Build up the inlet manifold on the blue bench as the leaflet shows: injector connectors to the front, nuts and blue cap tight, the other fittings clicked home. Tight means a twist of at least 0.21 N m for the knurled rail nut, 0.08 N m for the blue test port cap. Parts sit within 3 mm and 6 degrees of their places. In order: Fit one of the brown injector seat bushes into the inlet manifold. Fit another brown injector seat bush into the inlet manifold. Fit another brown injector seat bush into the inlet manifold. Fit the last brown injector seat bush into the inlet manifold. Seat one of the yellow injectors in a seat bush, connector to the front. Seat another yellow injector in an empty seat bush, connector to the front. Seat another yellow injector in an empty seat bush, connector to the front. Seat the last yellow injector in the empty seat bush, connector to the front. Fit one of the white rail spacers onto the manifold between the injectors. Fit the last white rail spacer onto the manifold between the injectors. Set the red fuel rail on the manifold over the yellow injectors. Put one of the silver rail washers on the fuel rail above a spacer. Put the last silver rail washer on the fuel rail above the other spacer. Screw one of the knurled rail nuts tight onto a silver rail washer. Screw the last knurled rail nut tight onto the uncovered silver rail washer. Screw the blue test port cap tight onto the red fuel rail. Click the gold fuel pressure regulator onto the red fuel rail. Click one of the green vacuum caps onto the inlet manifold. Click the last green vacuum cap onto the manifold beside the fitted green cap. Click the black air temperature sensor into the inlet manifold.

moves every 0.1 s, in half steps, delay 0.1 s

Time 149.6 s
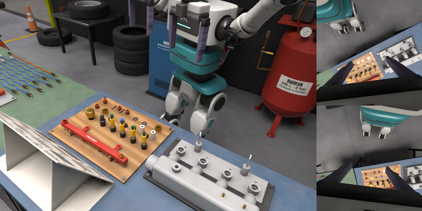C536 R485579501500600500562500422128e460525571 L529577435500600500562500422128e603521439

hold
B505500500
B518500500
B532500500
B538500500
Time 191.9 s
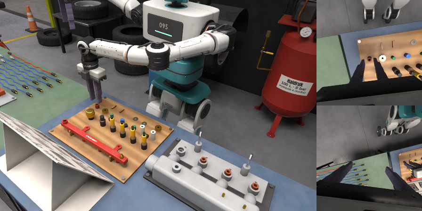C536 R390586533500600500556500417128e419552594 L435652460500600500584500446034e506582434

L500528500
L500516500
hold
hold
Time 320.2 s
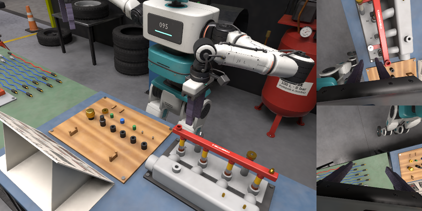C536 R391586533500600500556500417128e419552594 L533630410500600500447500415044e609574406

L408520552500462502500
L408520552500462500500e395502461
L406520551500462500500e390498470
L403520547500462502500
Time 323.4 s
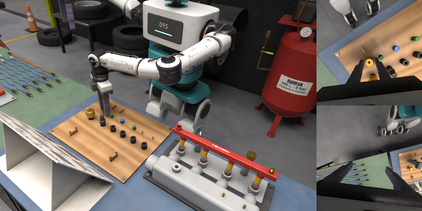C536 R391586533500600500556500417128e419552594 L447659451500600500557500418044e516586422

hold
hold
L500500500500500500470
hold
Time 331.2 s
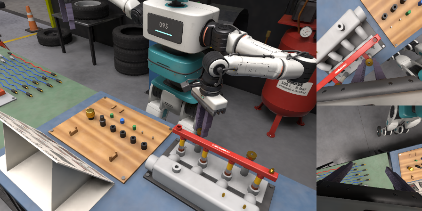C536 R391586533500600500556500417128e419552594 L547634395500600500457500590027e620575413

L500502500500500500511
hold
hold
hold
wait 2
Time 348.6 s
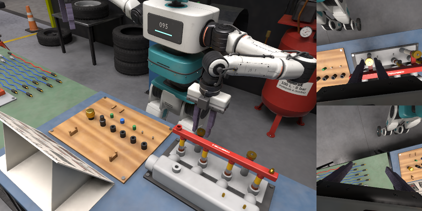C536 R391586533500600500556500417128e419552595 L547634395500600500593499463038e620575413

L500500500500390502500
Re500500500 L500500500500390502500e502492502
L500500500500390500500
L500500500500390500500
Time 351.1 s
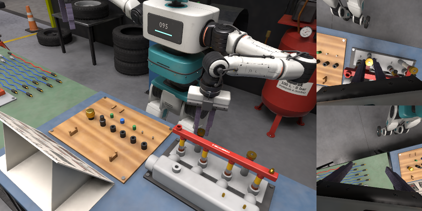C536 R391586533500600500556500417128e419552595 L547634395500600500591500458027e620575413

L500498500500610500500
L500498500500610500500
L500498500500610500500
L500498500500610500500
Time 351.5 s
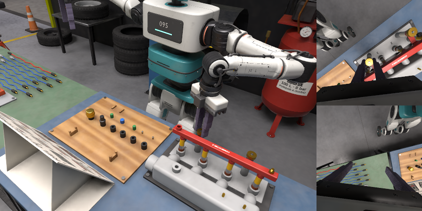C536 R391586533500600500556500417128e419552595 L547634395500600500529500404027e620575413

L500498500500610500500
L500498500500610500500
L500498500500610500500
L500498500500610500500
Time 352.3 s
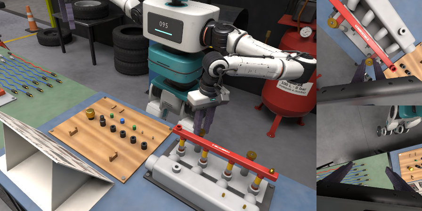C536 R391586533500600500556500417128e419552595 L547634396500600500400500490027e620575413

L500498500500610500500
L500498500500610500500
L500498500500610500500
L500498500500610500500
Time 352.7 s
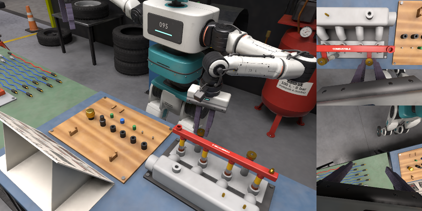C536 R391586533500600500556500417128e419551595 L547634396500600500426500567027e620575413

L500498500500602500500
L500498500500564500500
hold
hold
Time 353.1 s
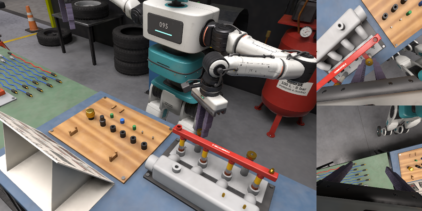C536 R391586533500600500556500417128e419551595 L547634396500600500457500590027e620575414

L500496500500500500500
hold
L500496500500500500511
hold
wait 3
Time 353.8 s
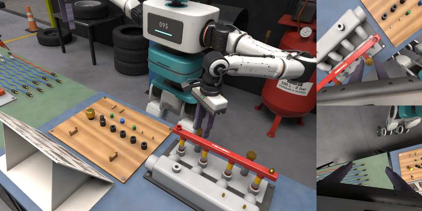C536 R391586533500600500556500417128e419551595 L547634395500600500457500590038e620575414

L500502500
L500502500500492500500
L500502500500454500500
L500500500500412500500
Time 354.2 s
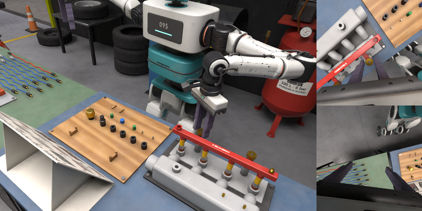C536 R391586533500600500556500417128e419552595 L547634395500600500444500583038e620575414

L500500500502394500500
L500500502502392500500
L500500502500390500500
L500500500500390500500
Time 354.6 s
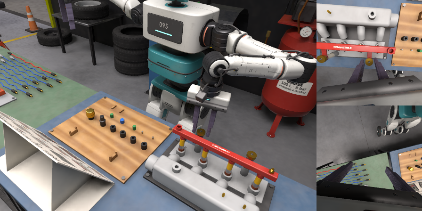C536 R391586533500600500556500417128e419552595 L547634396500600500400500505038e620575413

L500500500500390500500
Re500500498 L500500500500390498500e498494498
L500500500500392498500
L498498498500392500500
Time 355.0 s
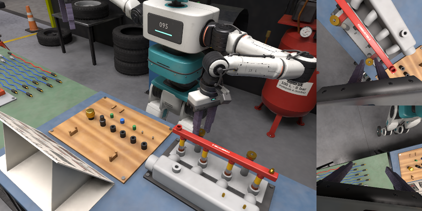C536 R391586533500600500556500417128e419552595 L547634396500600500422500437038e620575413

L500500500500390500500
L500500500500390500500
L500500500500390500500
L500500500500390500500
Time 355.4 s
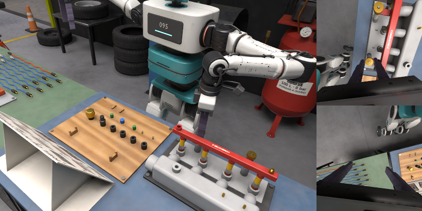C536 R391586533500600500556500417128e419552595 L547634395500600500505500400038e620575413

L500500500500390500500
L500500500500390500500
L500500500500392500500
L500500500500392500500
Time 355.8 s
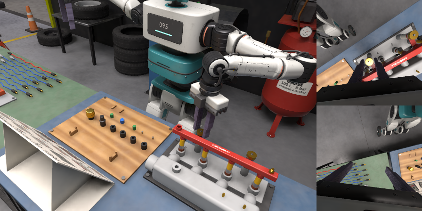C536 R391586533500600500556500417128e419552595 L547634395500600500570500429038e620575413

L500500500500390500500
Re500500500 L500500500500390500500e502494502
L500500500500390500500
L500500500500390502500
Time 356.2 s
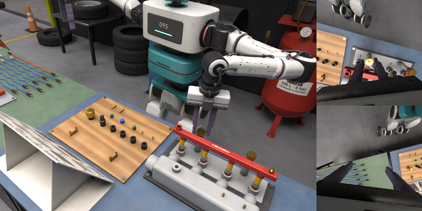C536 R391586533500600500556500417128e419552595 L547634395500600500600500504038e620574413

L500502502500390502500
L500500500500390500500
L500500500500392500500
L500500500500398500500
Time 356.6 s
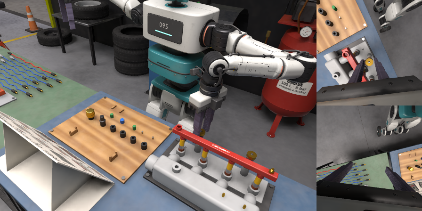C536 R391586533500600500556500417128e419552595 L547634396500600500564500577038e620575413

L500500500500436500500
hold
hold
L500500500500500500462
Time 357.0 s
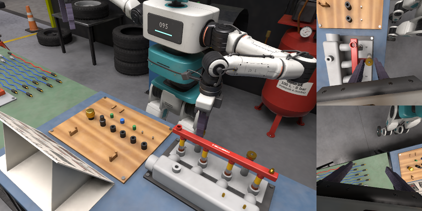C536 R391586533500600500556500417128e419552595 L547634396500600500540500592038e620575413

hold
hold
hold
hold
hold
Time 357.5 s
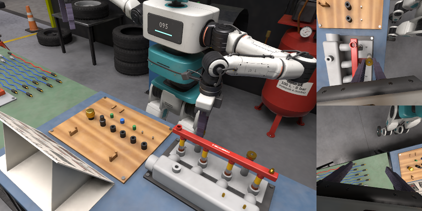C536 R391586533500600500556500417128e419552595 L547634396500600500540500592027e620575413

L500500500500508500500
L500500500500542500500
L500500500500580500500
L500500500500598500500
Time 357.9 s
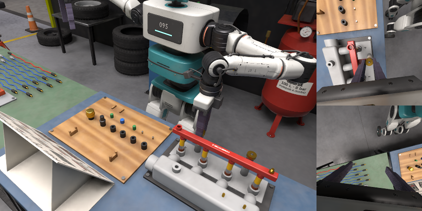C536 R391586533500600500556500417128e419552595 L547634396500600500567500575027e620575413

L500500500500600500500
L500500500500600500500
L500500500500600500500e500494500
Re498504498 L500498500500600500500
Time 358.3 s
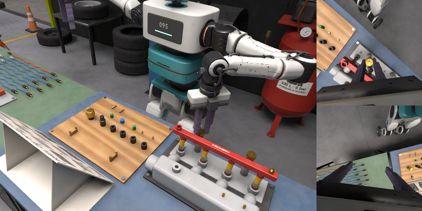C536 R391586533500600500556500417128e419551595 L547634396500600500600500498027e620575413

L500498500500600500500e500498498
L500498500500600500500
L500498500500600500500
L500498500500600500500
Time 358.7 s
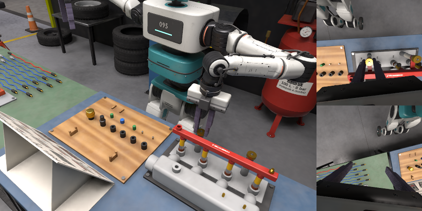C536 R391586533500600500556500417128e419552595 L548634396500600500571500430027e620575414

L498498500500600500500
L498498500500600500500
L498498500500600500500
L498498500500600500500
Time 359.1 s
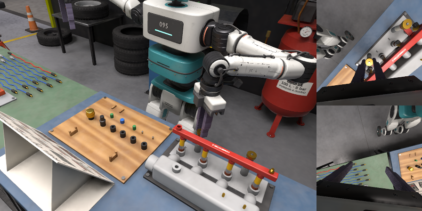C536 R391586533500600500556500417128e419552595 L548634396500600500513500401027e620575414

L498498500500600500500
L498498500500600500500
Re502500500 L498498500500600500500e498494498
L498498500500600500500
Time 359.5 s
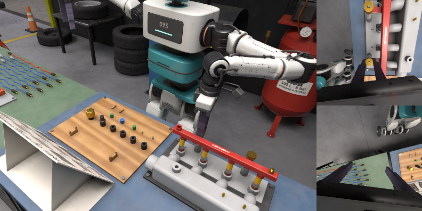C536 R391586533500600500556500417128e419552595 L548634395500600500434500425027e620575413

L498498500500600500500
L498498500500602500500
L498498500500594500500
L498498502500558500500
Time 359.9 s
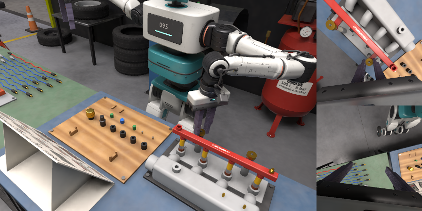C536 R391586533500600500556500417128e419552594 L547634395500600500402500480027e620575413

L500498502500522500500
hold
hold
L500498500500524500500
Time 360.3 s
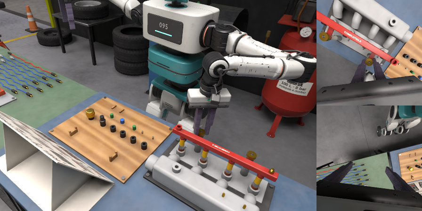C536 R391586533500600500556500417128e419552595 L547634395500600500400500491027e620575413

L500498500500544500500
L500498500500534500500
hold
hold
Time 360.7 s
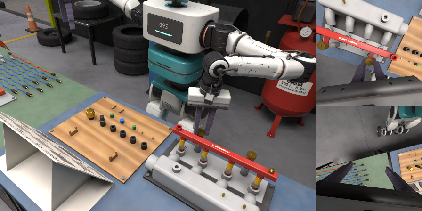C536 R391586533500600500556500417128e419552595 L547634395500600500400500509027e620575413

L500498502500526500500
L500498502500546500500
L500498500500534500500
hold
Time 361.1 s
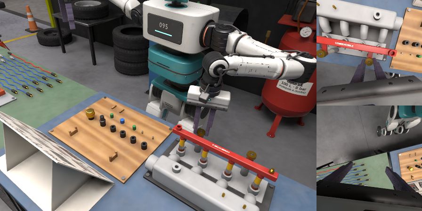C536 R391586533500600500556500417128e419552595 L547634396500600500405500530029e620575413

hold
L500498500500526500500
L500498500500544500500
L500498500500532500500
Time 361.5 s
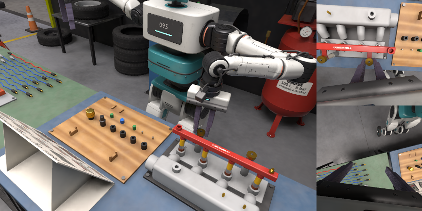C536 R391586533500600500556500417128e419552595 L547634395500600500412500548030e620575413

L500500500500512500500
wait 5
L500502502
hold
hold
L500502502500524500500
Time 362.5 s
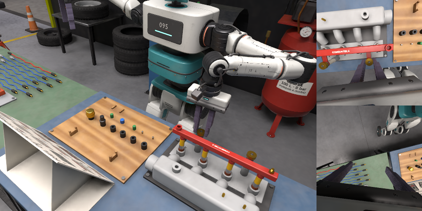C536 R391586533500600500556500417128e419552595 L547634395500600500413500550029e620575413

L500502502500548500500
L500502500500556500500
L498502498500552500500
L498500498500532500500
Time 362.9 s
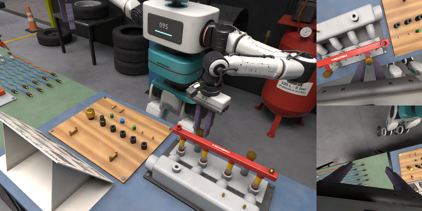C536 R391586533500600500556500417128e419552595 L547634396500600500437500578028e620575413

hold
hold
L500500500500502500510
hold
hold
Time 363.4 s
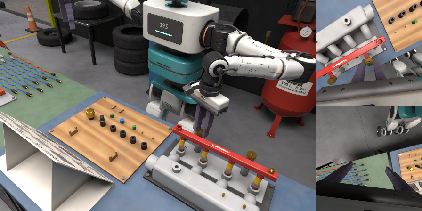C536 R391586533500600500556500417128e419552595 L547634395500600500440500580028e620575413

hold
hold
hold
L500500500500494500500
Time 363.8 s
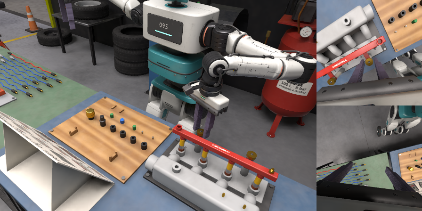C536 R391586533500600500556500417128e419552595 L547634395500600500441500580038e620575413

L500500500500458500500
L500500500500418500500
L500500500500400500500e502494500
L500500500500396500500
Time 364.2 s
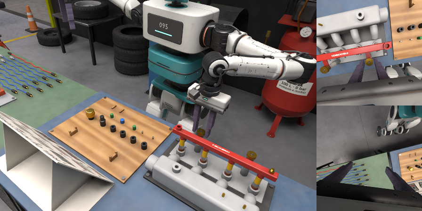C536 R391586533500600500556500417128e419552595 L547634396500600500409500541038e620575413

L500500500500396500500
L500500500500398500500
L500500500500398500500
L500500500500404500500
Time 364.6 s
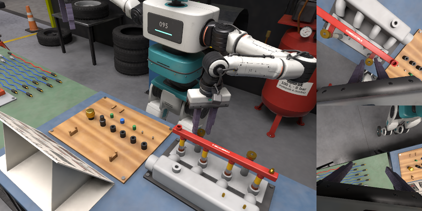C536 R391586533500600500556500417128e419552595 L547634396500600500410500456038e620575413

L500500500500440500500
hold
L500500500500498500500
L500500500500500500462
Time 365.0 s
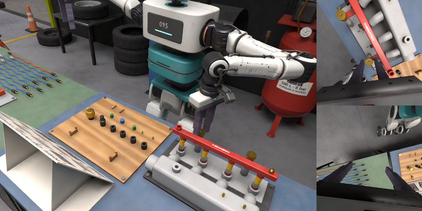C536 R391586533500600500556500417128e419552595 L547634395500600500419500441038e620575413

hold
hold
hold
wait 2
L500500500500506500500
